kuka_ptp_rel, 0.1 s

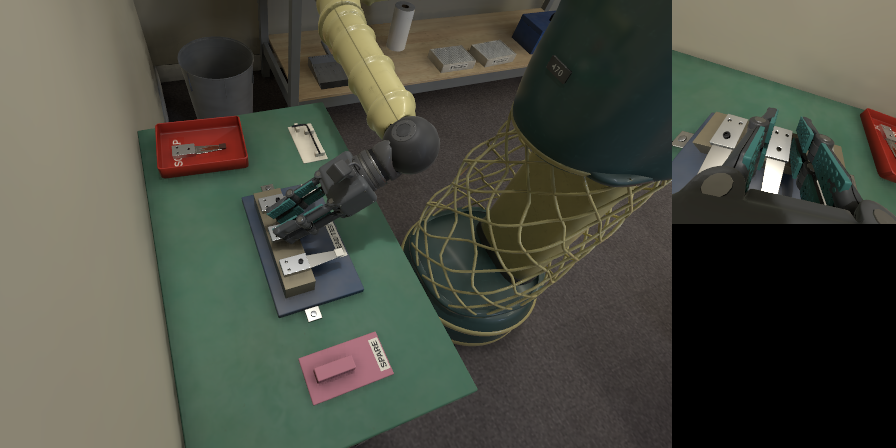R joints 80 16 89 106 22 87 89, 801 164 79, 85 5 -53, 6 -100 0, 28. Torso joints 638. Camera 891 522 605, -26 -52 -81, -95 30 11

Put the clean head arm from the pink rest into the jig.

PTP_REL {A1 -0.06, A2 0.00, A3 -0.06, A4 -0.03, A5 -0.07, A6 -0.05, A7 0.04}
GRIP(0.0)
